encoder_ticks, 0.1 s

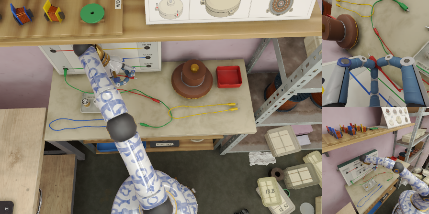R joints -17 46 4 47 148 -103 117, 597 52 134, -10 -54 -83, 15 82 -55, 8, tips 0 -9 129, 12 5 131, -13 4 131. Torso joints 477. Base. Camera 55 -16 1129, 36 -4 -93, -13 -99 -1
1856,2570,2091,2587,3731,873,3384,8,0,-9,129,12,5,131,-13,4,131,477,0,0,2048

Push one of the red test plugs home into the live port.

1815,2547,2102,2607,3691,898,3346,0,0,-8,129,1,2,124,-2,2,124,477,0,0,2048
